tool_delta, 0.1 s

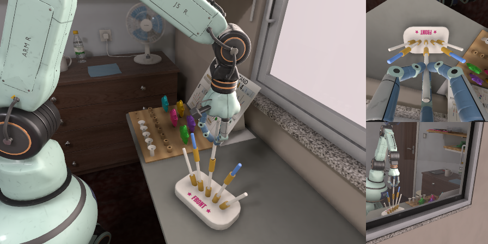R 100 381 496, -1 100 1, -22 -2 98, 5, tips 0 -11 146, 8 4 146, -10 5 146. Base. Camera 652, 2 56 83, 100 -3 0

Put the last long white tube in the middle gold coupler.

R500500504500500500495t500508496i491494494m509493495 B500500500
